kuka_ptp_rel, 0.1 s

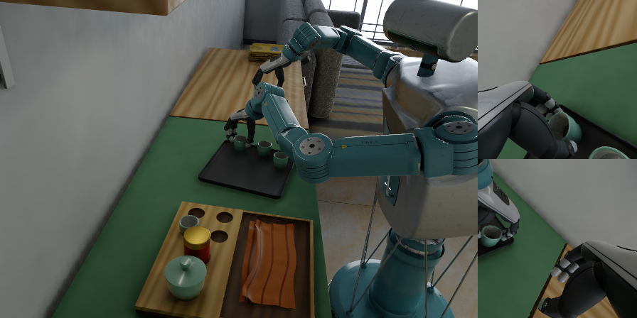R joints 114 68 -83 125 -111 80 -122, 530 -280 151, 0 0 -100, 100 0 0, 39, tips 15 20 125, 21 74 125, 4 74 125. L joints 89 -1 -73 74 47 -71 36, 604 -116 39, 0 0 -100, -81 58 0, 43, tips 16 -17 125, 21 -75 126, 4 -75 125. Torso joints 154. Base. Camera 539 1007 659, 5 -85 -52, -99 -10 6

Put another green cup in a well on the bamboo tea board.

R: GRIP(39.0)
L: GRIP(34.2)
L: SET_thumb({thumb_x 0.0, thumb_y -1.2, thumb_z 0.0})
L: SET_index({index_x 0.0, index_y 2.8, index_z 0.0})
L: SET_middle({middle_x 0.0, middle_y 1.6, middle_z 0.0})
